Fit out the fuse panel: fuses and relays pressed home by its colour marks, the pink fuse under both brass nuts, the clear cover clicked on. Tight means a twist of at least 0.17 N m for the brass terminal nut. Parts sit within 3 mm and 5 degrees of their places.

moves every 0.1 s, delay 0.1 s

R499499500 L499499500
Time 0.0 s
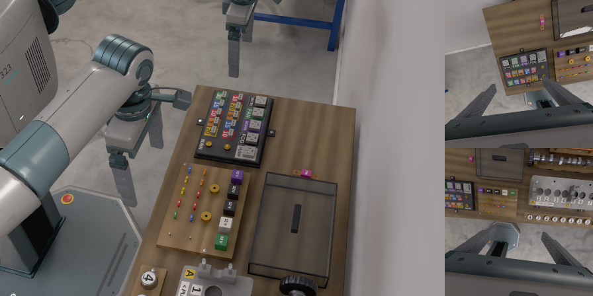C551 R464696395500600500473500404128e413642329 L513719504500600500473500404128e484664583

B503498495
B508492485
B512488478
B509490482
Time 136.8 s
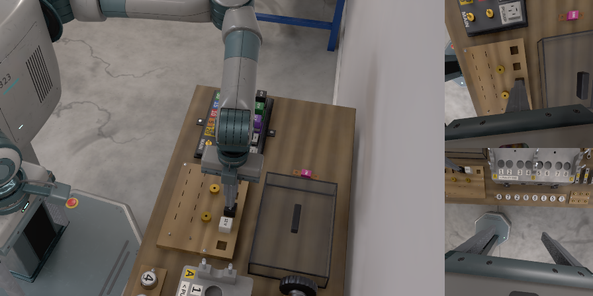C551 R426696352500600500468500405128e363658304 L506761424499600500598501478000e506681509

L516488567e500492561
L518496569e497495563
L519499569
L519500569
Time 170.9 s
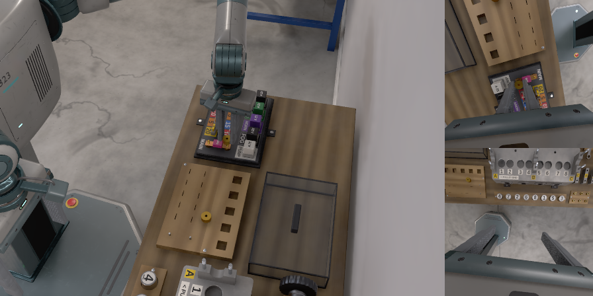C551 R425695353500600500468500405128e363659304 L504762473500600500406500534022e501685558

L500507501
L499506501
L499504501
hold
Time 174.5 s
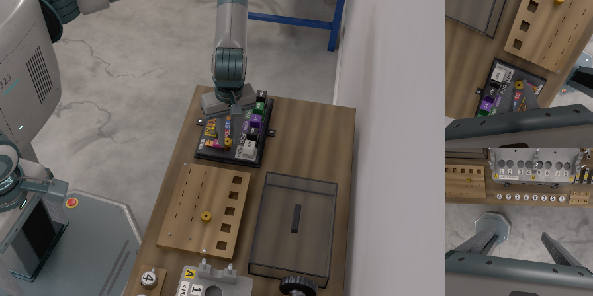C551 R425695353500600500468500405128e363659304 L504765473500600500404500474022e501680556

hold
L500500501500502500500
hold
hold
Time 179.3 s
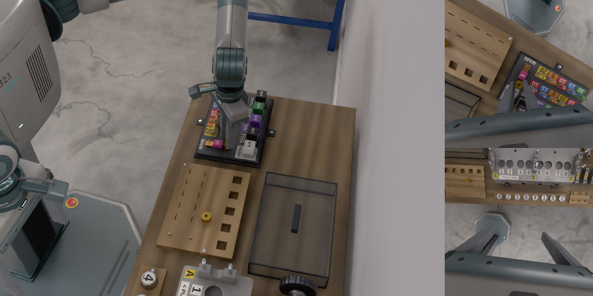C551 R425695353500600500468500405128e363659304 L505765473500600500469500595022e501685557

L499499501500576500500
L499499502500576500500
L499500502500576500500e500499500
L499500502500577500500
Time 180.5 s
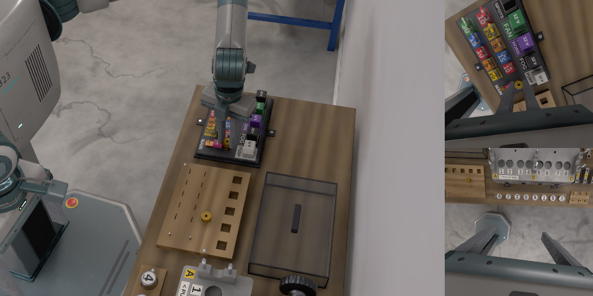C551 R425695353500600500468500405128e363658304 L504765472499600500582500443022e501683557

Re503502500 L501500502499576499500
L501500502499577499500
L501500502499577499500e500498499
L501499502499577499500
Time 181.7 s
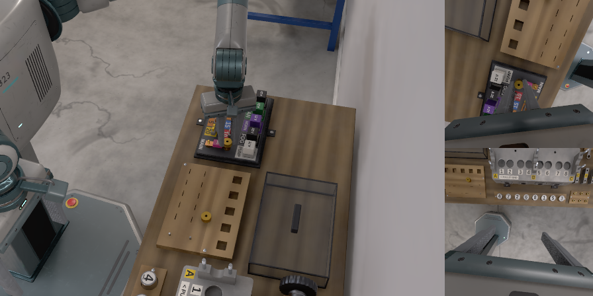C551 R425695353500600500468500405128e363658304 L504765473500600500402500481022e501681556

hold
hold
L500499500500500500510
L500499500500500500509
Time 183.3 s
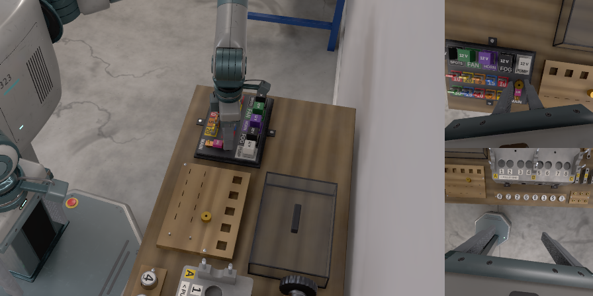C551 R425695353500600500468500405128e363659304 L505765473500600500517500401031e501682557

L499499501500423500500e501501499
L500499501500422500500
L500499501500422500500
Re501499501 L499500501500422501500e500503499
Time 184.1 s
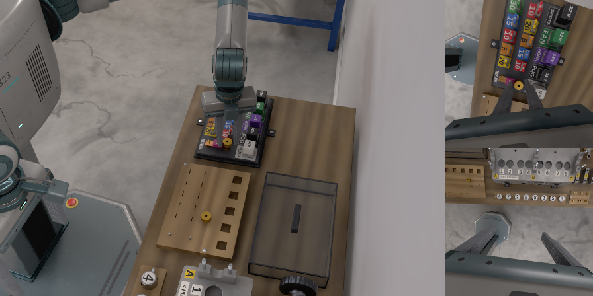C551 R425695353500600500468500405128e363658304 L505765473500600500596500528031e501683557

L499499501500422500500
L499499500500422500500
L499499501500423500500e500502498
L499499501500423501500
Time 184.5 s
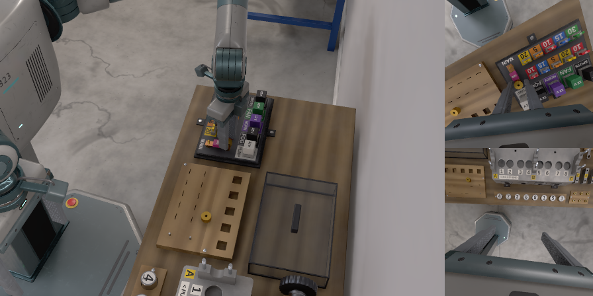C551 R425695353500600500468500405128e363658304 L505765473500600500542500591031e501684557

L500499501500423501500
L500499501500422501500e501502499
L500499501501424500500
L499499501501441500500
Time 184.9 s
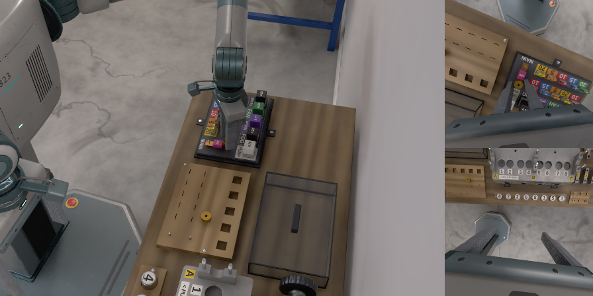C551 R425695353500600500468500405128e363658304 L505765473500600499460500592031e501685558

L499500500500464500469
L499500500500484500500
hold
hold
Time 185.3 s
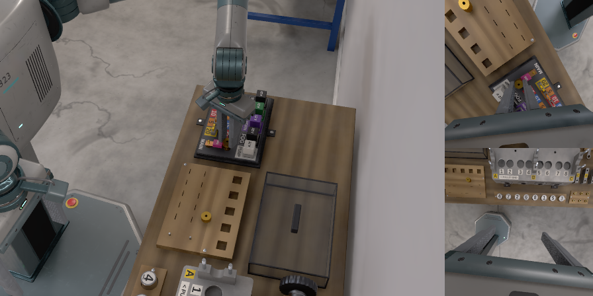C551 R425695353500600500468500405128e363658304 L505765473500600500421500561022e501685557

L499500501500501500500
L499500501500511500500
L499500501500525500500
L499500501500544500500
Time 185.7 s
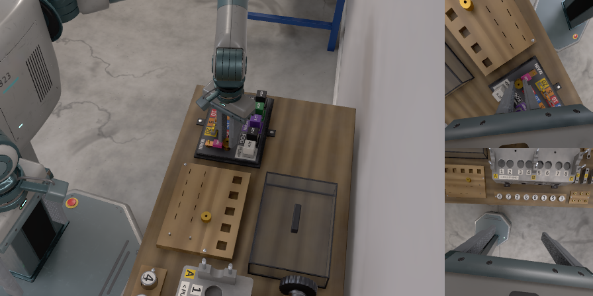C551 R425695353500600500468500405128e363658304 L505765473500600500421500562022e501685557

L499500501499559500500e501498499
L499500501499569500500
L499500501499573500500
L499500501499575500500e500497498
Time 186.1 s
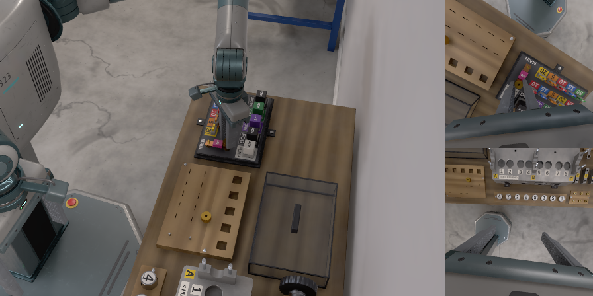C551 R425695353500600500468500405128e363658304 L505765473500600500466500594022e501685557

L499500501499576500500
L499500501499576500500
L499500502499577500500
L499500502499577500500e500499500
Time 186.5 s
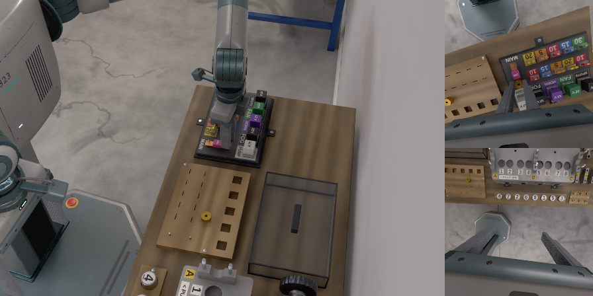C551 R425695353500600500468500405128e363658304 L505765473500600500545500589022e501684556

Re504502500 L499500502499577500500
L499500502499576500500e500495499
L499500503499576500500
L499500503500576500500
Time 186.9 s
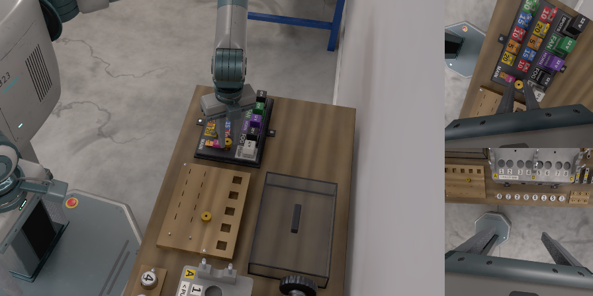C551 R425695353500600500468500405128e363658304 L505765472500600500597500526022e501683556

L500500503500576500500
L500500503500576500500
L500500503500576500500e500498500
L501500503499577500500
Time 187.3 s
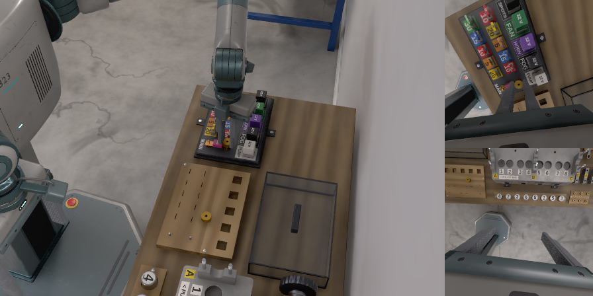C551 R425695353500600500468500405128e363659304 L504765472500600500584500446022e501683557

L501500502499577499500e500497500
L501500502499576499500
L501500502499576499500
L501500502499576499500e500499500
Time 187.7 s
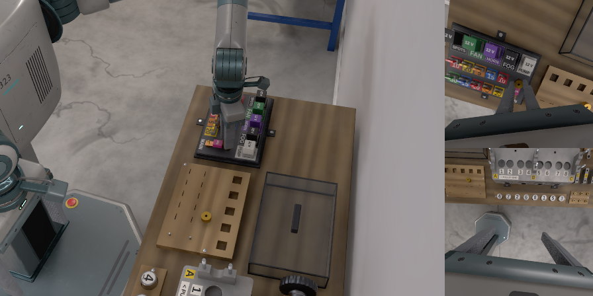C551 R425695353500600500468500405128e363659304 L504765473499600500517500401022e501682556

L501500502499576499500
L501500501499576499500e500497501
L501500501499577499500
L501500501499577499500
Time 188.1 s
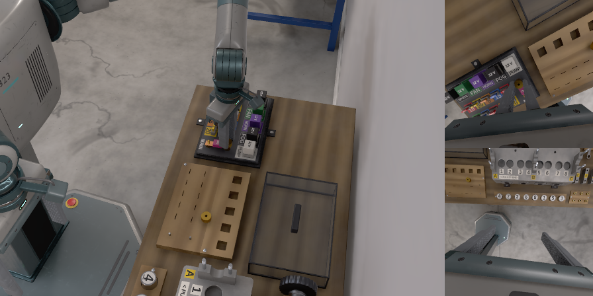C551 R425695353500600500468500405128e363659304 L504765473499600500439500421022e501681556

L501500501499562499500
L500500500499539500500
L500500500499519500500
hold
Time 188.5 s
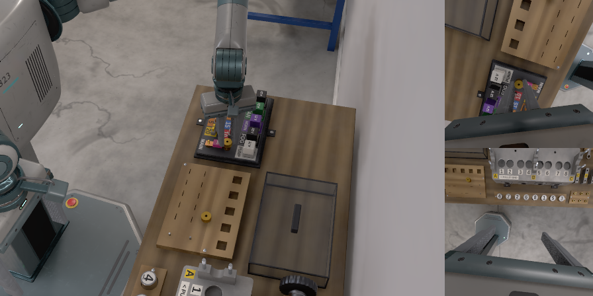C551 R425695353500600500468500405128e363659304 L504765473500600500402500479022e501681556

hold
hold
L500500500499500500510
L500500500499500500509
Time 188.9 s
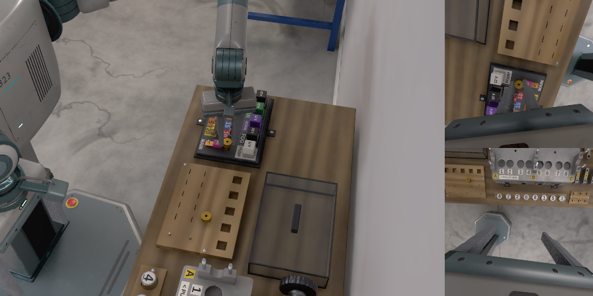C551 R425695353500600500468500405128e363659304 L504765473500600500401500486022e501681556

L500500501499499500500
L500498501500485500500e500497500
L499498501500462500500
L499498501500442500500
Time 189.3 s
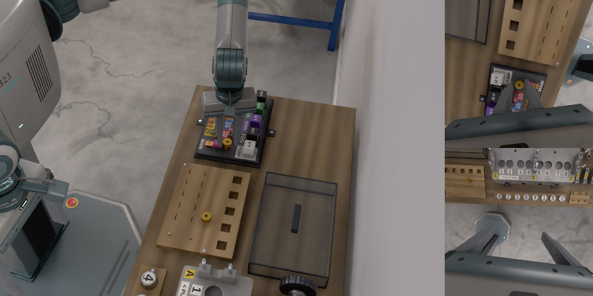C551 R425695353500600500468500405128e363659304 L505766473499600500401499483031e501681557

L499498500500430500500
L499499501500425500500e500501500
L499499501500423500500
L499499501500422500500
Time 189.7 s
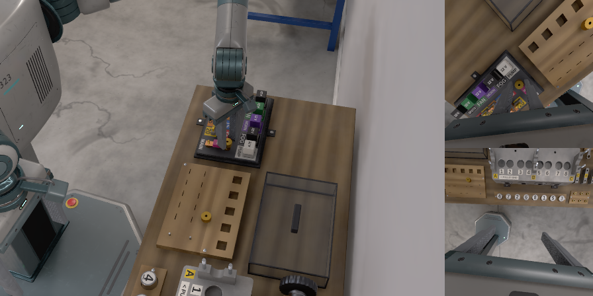C551 R425695353500600500468500405128e363659304 L505765473500600500434500425031e501681557

L499499501500422501500e500501500
L499500501500423501500
L500500501500423501500
L500500501500423500500
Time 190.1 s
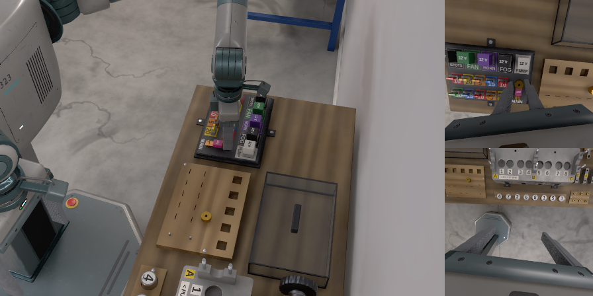C551 R425695353500600500468500405128e363659304 L505765473500600500513500401031e501681557

L500499501501422500500e501502498
L499499501501422500500
L499499500500422500500
L499500500500423500500e500503501
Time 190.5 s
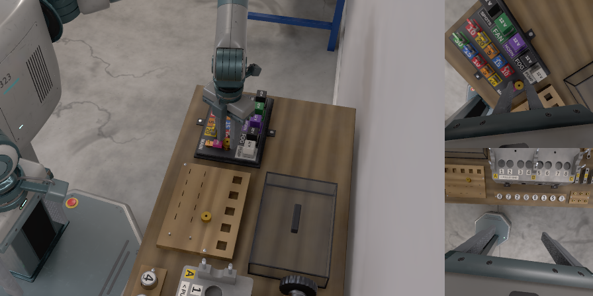C551 R425695353500600500468500405128e363659304 L505765473500600500583500444031e501682557

L499499501500423500500
L499499501500423500500
L500498501500422500500e500501501
L500499501500422500500
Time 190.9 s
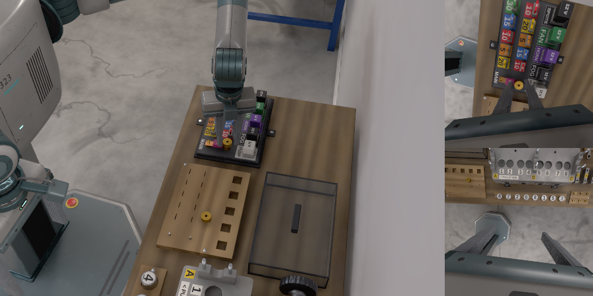C551 R425695353500600500468500405128e363659304 L505765473500600500597500524031e501683557

L499500501500422500500
L499500501500423500500e501503499
L499500501500423500500
L499499501500423500500e501501500
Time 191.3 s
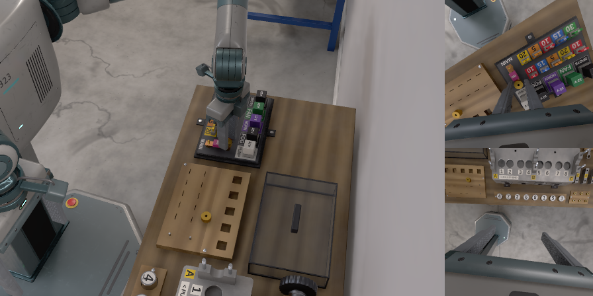C551 R425695353500600500468500405128e363659304 L505765473500600500546500589031e501684557

L499499501500422501500
L499499501500422501500
L500499501500423501500e501501499
L499500501501437500500
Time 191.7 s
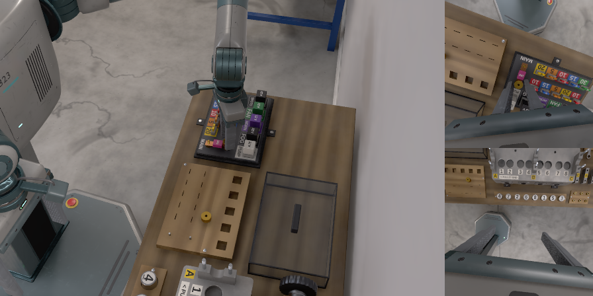C551 R425695353500600500468500405128e363658304 L505765473500600500464500593031e501685557

L499500501501460500469
L499499500
L499499501500493500500
hold
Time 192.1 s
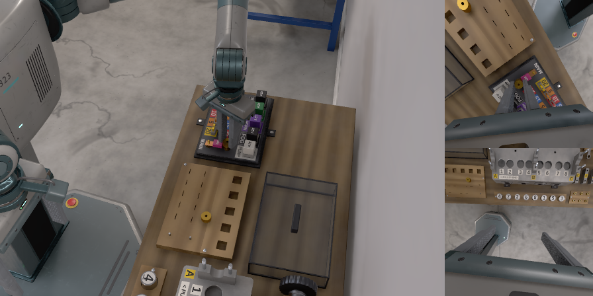C551 R425695353500600500468500405128e363659304 L505765473500600500421500561022e501685557

hold
L499499501500509500500
L499499501500522500500
L499499501499540500500
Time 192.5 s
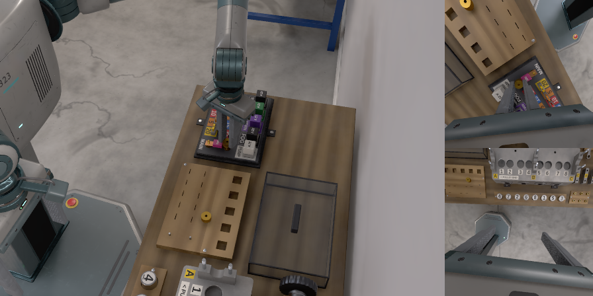C551 R425695353500600500468500405128e363659304 L505765473500600500421500561022e501685557

L499499501499556500500
L499499501499567500500e501499499
L499499501499573500500
L499499501499575500500
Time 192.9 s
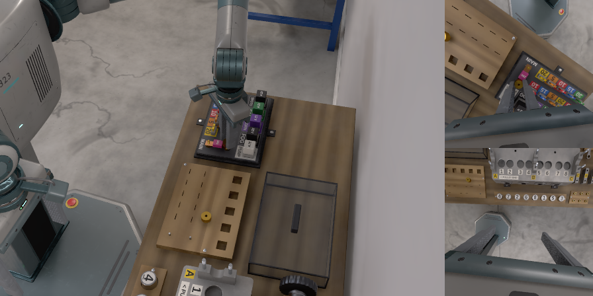C551 R425695353500600500468500405128e363659304 L505765473500600500462500592022e501685557

L499499501499576500500e500496499
L499499501499576500500
L499499502499577500500
L499499502499577500500
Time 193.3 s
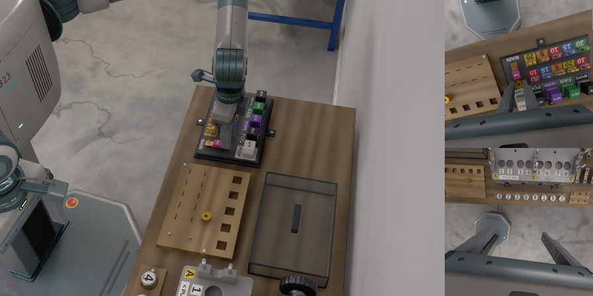C551 R425695353500600500468500405128e363658304 L505765473500600500542500591022e501684557

L499499502499577500500e500497499
L499499502499576500500
L499499502499576500500
L499499503500576500500
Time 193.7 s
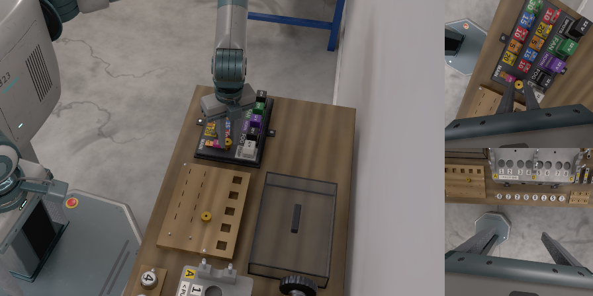C551 R425695353500600500468500405128e363658304 L505765472500600500595500530022e501683557

L500499503500576500500e500498500
L500499503500577499500
L500499503500577499500e500496500
L500499502499577499500
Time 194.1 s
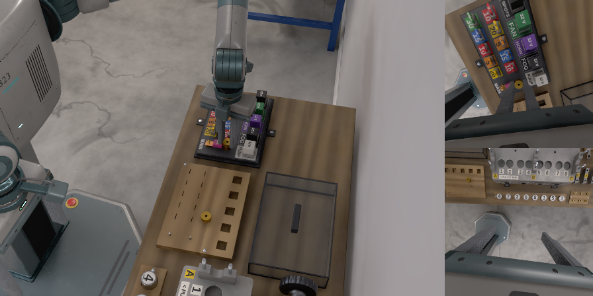C551 R425695353500600500468500405128e363659304 L504765472499600500587500450022e501683557

L501499502499576499500
L501499502499576499500e500498500
L501499502499576499500
L501499502499576499500
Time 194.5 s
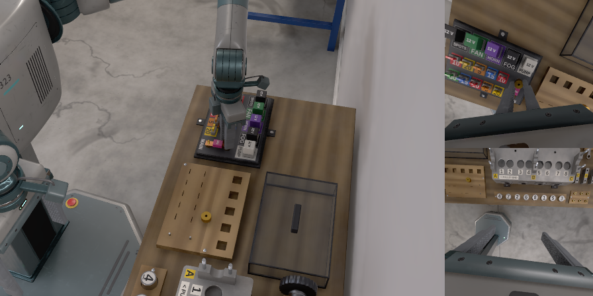C551 R425695353500600500468500405128e363659304 L504765473499600500521500402022e501682556

L501499502499576499500e500495500
L501499501499577499500
L501499501499577499500
L501499501499577499500
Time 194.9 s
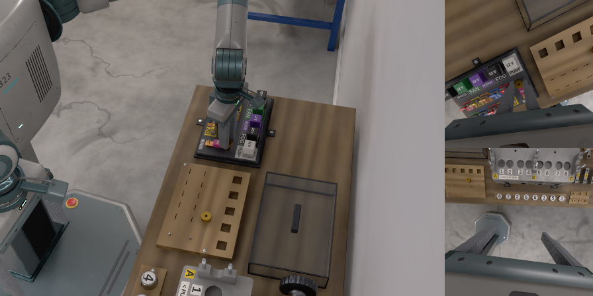C551 R425695353500600500468500405128e363659304 L504765473499600500442500419022e501681556

L501499501499566499500
L500499501499544500500
hold
hold
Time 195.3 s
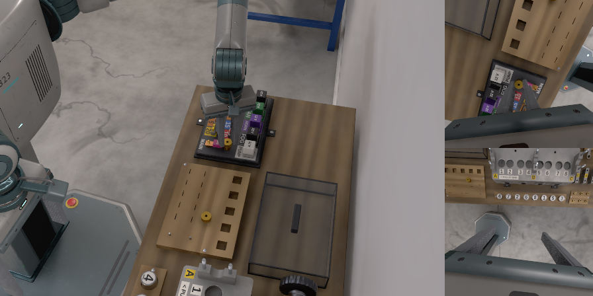C551 R425695353500600500468500405128e363658304 L504766473500600500402500478022e501681556

hold
hold
hold
L500499500500500500510
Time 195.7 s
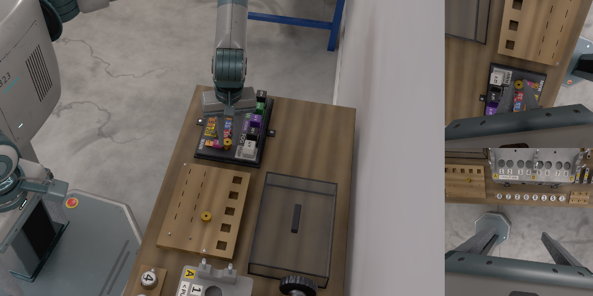C551 R425695353500600500468500405128e363658304 L504766473500600500401500485022e501681556

L500499500500500500509
hold
L499499501
L499499501500490500500
L499499501500468500500e500498501
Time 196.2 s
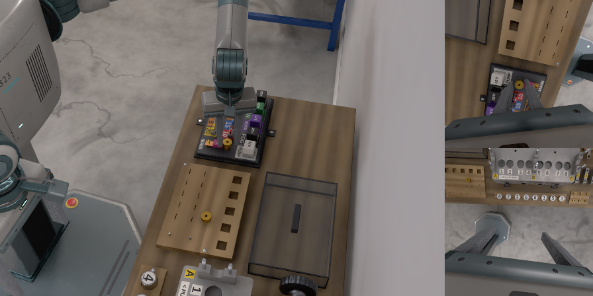C551 R425695353500600500468500405128e363658304 L505765473500600500401500485031e501681556

L499499501500447500500
L499499501500433500500
L499499501500427500500e500501500
L499499501500425500500
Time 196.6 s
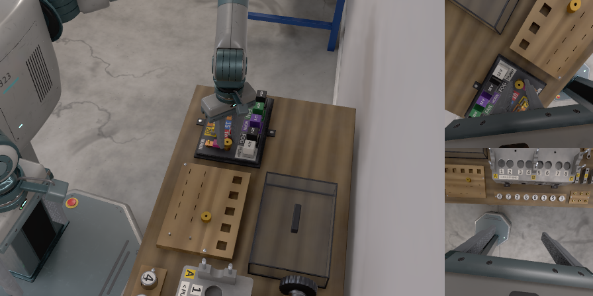C551 R425695353500600500468500405128e363659304 L505765473500600500417500444031e501681556

L499499501500424500500
L499499501500424500500e500503500
L499499501500424500500
L500499501500424501500e500501500
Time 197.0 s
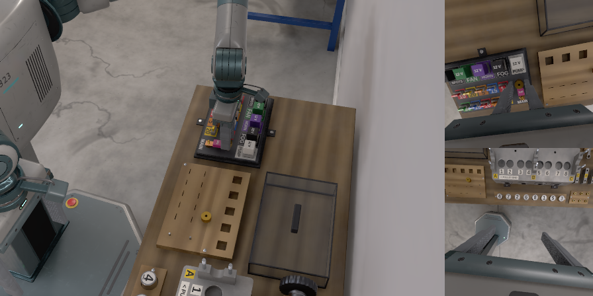C551 R425695353500600500468500405128e363659304 L505765473500600500485500401031e501682557

L500499501500424501500
L500500501500424501500
L499500501500424500500e500502500
L499500501501423500500
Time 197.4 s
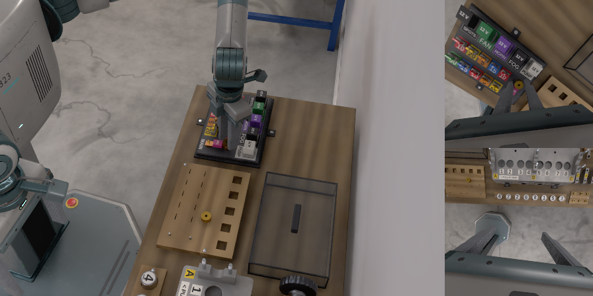C551 R425695353500600500468500405128e363659304 L505765473500600500563500422031e501682557

L499499501500423500500
L499499501500424500500
L499499501500424500500e500503500
L499499501500424500500
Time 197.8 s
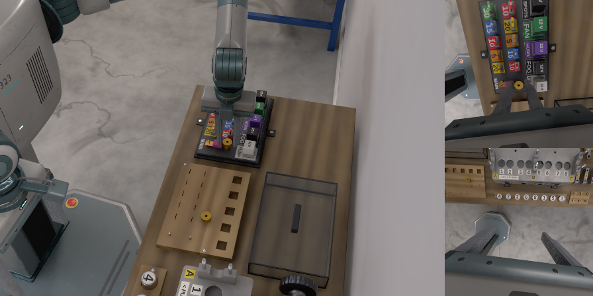C551 R425695353500600500468500405128e363659304 L505765473500600500600500494031e501683557

L500499500500424500500e501500497
L500499500500436500500
L500499501500458500500
L499500501500479500469
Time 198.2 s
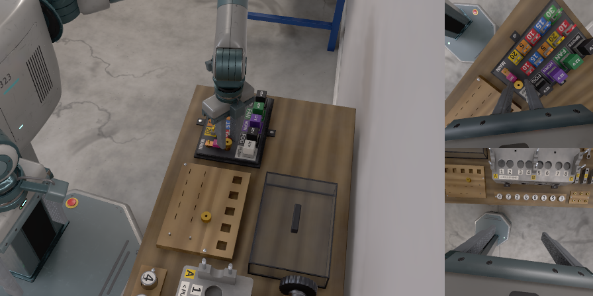C551 R425695353500600500468500405128e363659304 L505765473500600500573500568031e501683557

hold
hold
hold
L500499502500508500500
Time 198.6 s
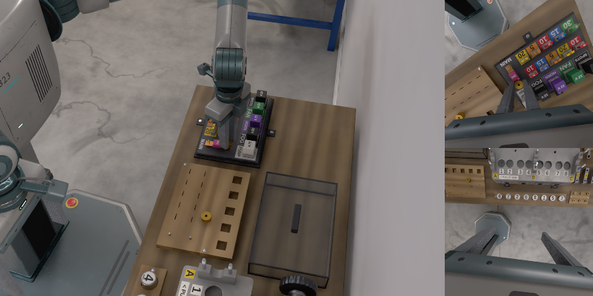C551 R425695353500600500468500405128e363658304 L505765473500600500560500580022e501683557

L500499502500521500500
L500499502500538500500
L500499502500555500500e501499498
L500499502500566500500
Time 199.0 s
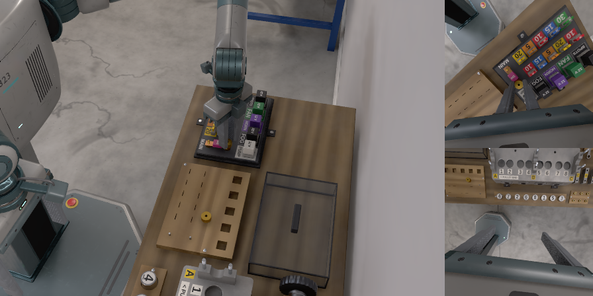C551 R425695353500600500468500405128e363658304 L505765473500600500573500569022e501684557

L500499502500573500500
Re501499501 L500499502499575499500e500496499
Re502504500 L500499502499576499500
L500499502499577499500
